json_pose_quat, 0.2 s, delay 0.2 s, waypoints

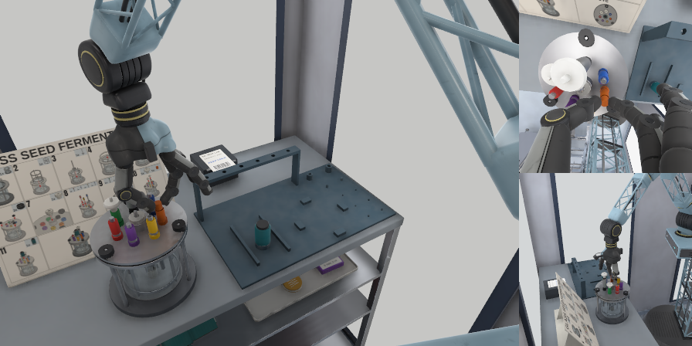R 581 406 236, -3 -6 -100, 43 -90 4, 10, tips 0 -19 175, 30 95 176, 0 14 178, -30 96 176. Camera 2 285 690, 81 -12 -58, -16 -99 -1
{"arm": {"position": [0.581, 0.406, 0.236], "rotation": [0.025, 0.975, 0.219, -0.020], "gripper": 0.010, "thumb": [0.000, -0.019, 0.175], "index": [0.030, 0.095, 0.176], "middle": [0.000, 0.014, 0.178], "ring": [-0.030, 0.096, 0.176]}}

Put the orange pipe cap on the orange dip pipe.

{"arm": {"position": [0.582, 0.406, 0.236], "rotation": [0.023, 0.975, 0.220, -0.025], "gripper": 0.000, "thumb": [0.000, -0.012, 0.173], "index": [0.030, 0.096, 0.176], "middle": [0.000, 0.002, 0.173], "ring": [-0.030, 0.095, 0.176]}}
